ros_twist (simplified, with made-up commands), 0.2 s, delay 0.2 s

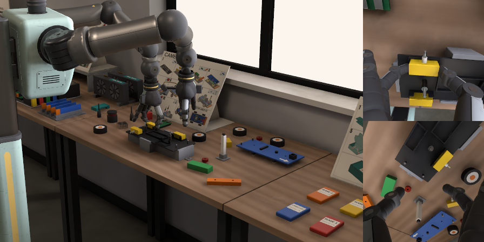R 529 -201 928, 0 1 -100, 54 84 1, 67, tips 0 -43 144, 23 101 131, 0 42 146, -23 101 131. L 488 12 847, 1 1 -100, 26 -97 -1, 43, tips 0 32 144, 23 -88 141, 0 -29 146, -23 -88 141. Base. Camera -439 -1987 1623, 44 83 -33, 88 -47 0

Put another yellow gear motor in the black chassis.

right_twist: {linear: {x: 0.000, y: 0.000, z: 0.000}, angular: {x: 0.00, y: 0.00, z: 0.00}}
right_gripper: {position: 0.067}
right_thumb: {thumb_x: 0.000, thumb_y: 0.000, thumb_z: 0.000}
right_index: {index_x: 0.000, index_y: 0.000, index_z: 0.000}
right_middle: {middle_x: 0.000, middle_y: 0.000, middle_z: 0.000}
right_ring: {ring_x: 0.000, ring_y: 0.000, ring_z: 0.000}
left_twist: {linear: {x: 0.000, y: 0.000, z: 0.027}, angular: {x: 0.00, y: 0.00, z: 0.00}}
left_gripper: {position: 0.049}
left_thumb: {thumb_x: 0.000, thumb_y: 0.013, thumb_z: 0.001}
left_index: {index_x: 0.000, index_y: 0.000, index_z: 0.000}
left_middle: {middle_x: 0.000, middle_y: -0.016, middle_z: -0.005}
left_ring: {ring_x: 0.000, ring_y: 0.000, ring_z: 0.000}
cmd_vel: {linear: {x: 0.000, y: 0.000}, angular: {z: 0.00}}
